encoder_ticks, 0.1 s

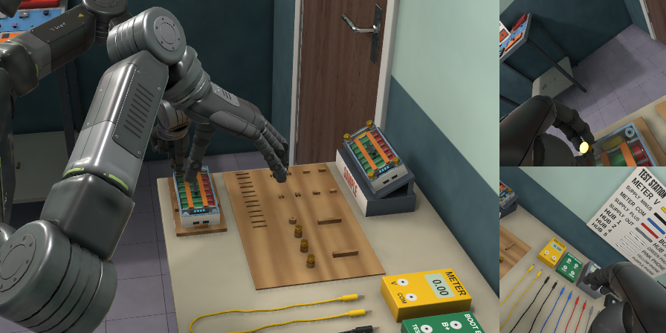R joints 126 56 -76 114 -91 98 -123, 434 -229 357, 0 0 -100, 100 0 0, 96, tips 15 -12 123, 21 106 124, 4 106 125, -13 107 122, -28 104 102. L joints 108 48 -117 118 79 -107 164, 399 304 54, 0 0 -100, 10 -99 0, 6, tips 14 -37 124, 24 -59 125, 6 -59 125, -10 -43 56, -22 -42 51. Torso joints 220. Base. Camera 300 -1028 856, 16 84 -52, 98 -19 0
3479,2689,1179,3349,1013,3165,653,96,15,-12,123,21,106,124,4,106,125,-13,107,122,-28,104,102,3280,2598,722,3393,2945,835,3918,6,14,-37,124,24,-59,125,6,-59,125,-10,-43,56,-22,-42,51,220,0,0,2048

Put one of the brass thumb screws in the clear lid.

3479,2689,1179,3348,1013,3166,653,96,15,-12,123,21,106,124,4,106,125,-13,107,122,-28,104,102,3279,2598,722,3394,2945,836,3917,0,17,-53,118,22,-52,122,6,-50,121,-10,-43,56,-21,-41,52,219,0,0,2048
